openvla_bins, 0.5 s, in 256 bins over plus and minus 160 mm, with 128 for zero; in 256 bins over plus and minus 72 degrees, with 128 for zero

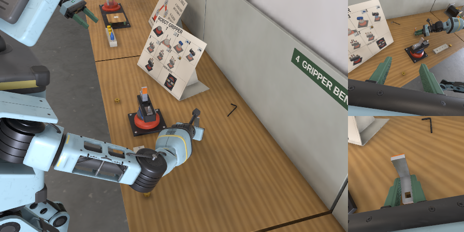R 90 57 1387, 29 -3 96, 93 24 -28, 21. L -361 -405 1407, 75 66 10, -40 57 -71, 60. Base. Camera 938, 1 -78 -63

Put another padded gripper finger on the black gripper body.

77 76 93 128 109 112 1 128 128 128 128 128 128 138 128 128 128
